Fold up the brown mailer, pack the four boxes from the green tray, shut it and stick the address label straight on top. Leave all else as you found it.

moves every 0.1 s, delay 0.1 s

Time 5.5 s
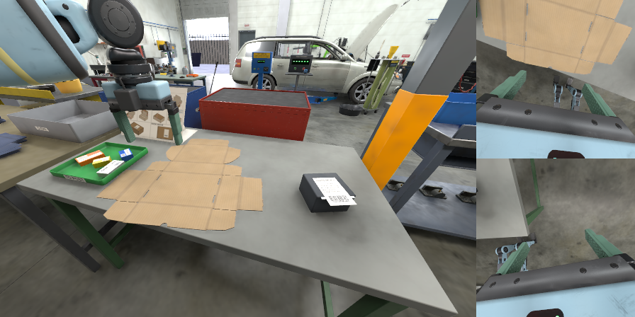C534 R652548285501600500599499489110e576503276 L450544334500600500599500488110e397508283 E507534

hold
R500497500e501506504 L500497500e499509505
R500489499e503512509 L500489499e500519513
R500481499e505511510 L500481500e503522517
R501477500501500500500e506505507 L500477500e506512513
R501478500e507501505 L500478500500500500500e505496506
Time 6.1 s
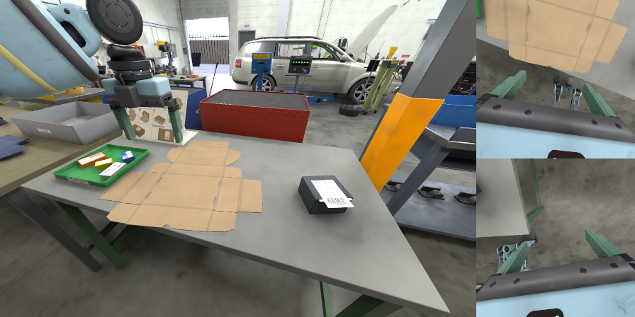C534 R652546285501600501599499489110e577511280 L451542336500600500599500488110e398519289 E507534

R500483500e506500504 L500482500e502486500
R500491500499500500500e505505503 Le501488500
R500499501e505509503
R500502501e501505501 L500502501
hold
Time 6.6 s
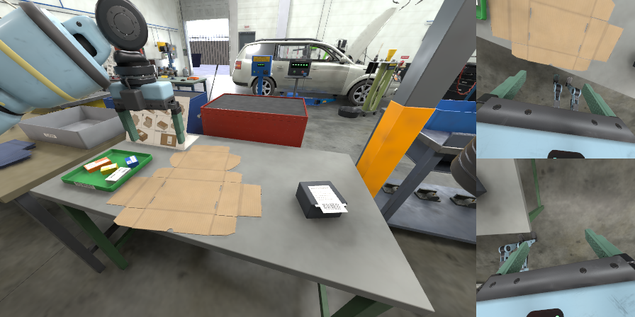C534 R652548288501600500599499489110e580521284 L451544338500600500599500488110e399523292 E507534

hold
hold
E494507
E481521
E471532
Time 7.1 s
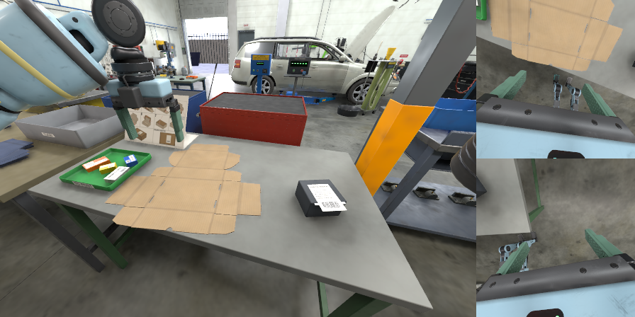C535 R651547290501600500600499490110e579520285 L449544337500600500599500489110e398522291 E506535

E474528
hold
hold
hold
hold
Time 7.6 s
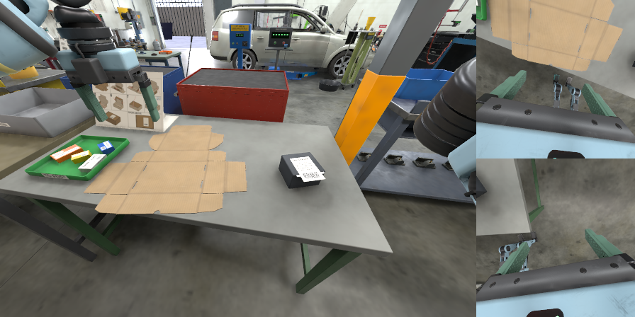C541 R644545306501600500600499500110e573518294 L439541333500600500600500499110e393520281 E500541

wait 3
B500501500
B500504499
B499509497
B499513496
B499516496
B499520495
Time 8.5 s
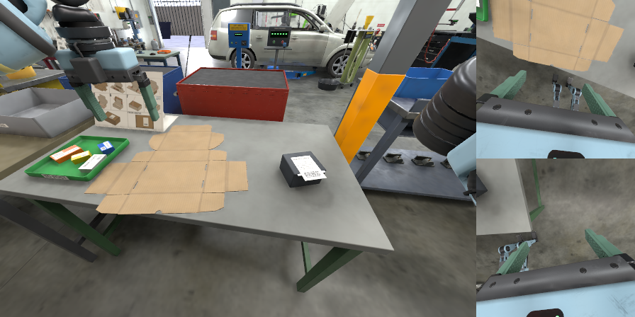C541 R644545306501600500600499501110e573518294 L438541333500600500600500499110e392520281 E500541

B499523493
B499526492
B499529492
B498531492
B498533491
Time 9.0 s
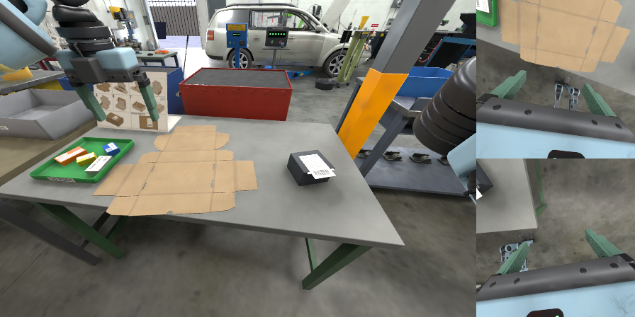C541 R644545306501600500600499500110e573518294 L438541333500600500600500499110e392520281 E500541

B498535490
B499537489
B499538489
B498539489
B498539489
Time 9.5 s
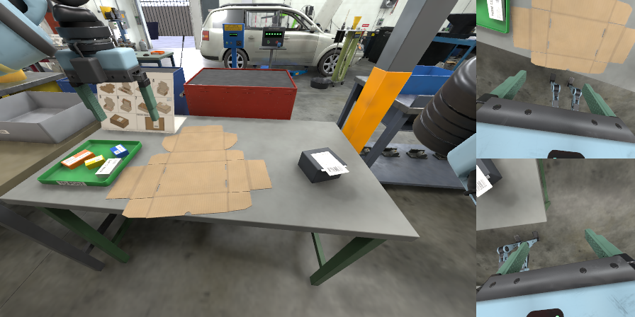C541 R644545306501600500600499500110e573518294 L439541333500600500600500499110e393520281 E500541

B498539489
B498538489
B498537490
L501500500 B498537490
B498535490
